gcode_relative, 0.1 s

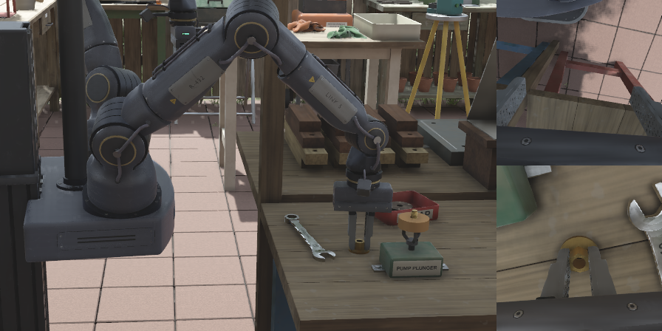R 517 -305 17, 0 0 -100, -97 24 0, 18. L 227 191 264, 0 0 -100, 0 100 0, 110. Base. Camera -8 -1729 629, 20 94 -29, 98 -20 2

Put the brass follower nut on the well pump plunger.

T1 G91 G1 X0.6 Y-1.0 Z10.2 A0.0 B0.0 C0.0 S0.3
